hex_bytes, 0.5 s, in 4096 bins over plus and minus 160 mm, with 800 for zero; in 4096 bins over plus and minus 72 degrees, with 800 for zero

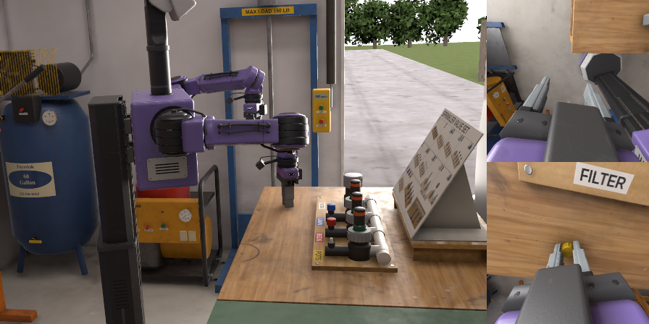R 125 545 1691, 0 100 0, 19 0 -98, 23. L 27 367 1958, 0 100 0, -32 0 -95, 69. Base. Camera 553, -1 23 97, 100 4 0

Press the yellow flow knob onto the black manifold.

7FC8DB6E07FF80080DFFF800800800800800800446800800800
